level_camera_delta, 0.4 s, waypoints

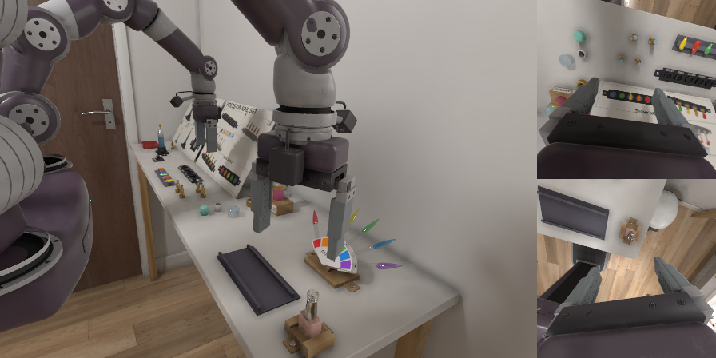R 42 188 334, 1 100 0, 84 0 -55, 94. L -187 214 909, 0 100 0, -50 0 87, 94. Base. Camera 1231, 1 33 94, 100 -4 0

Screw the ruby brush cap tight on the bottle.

R500499499500499501500 L500500501500500500500 B500500500
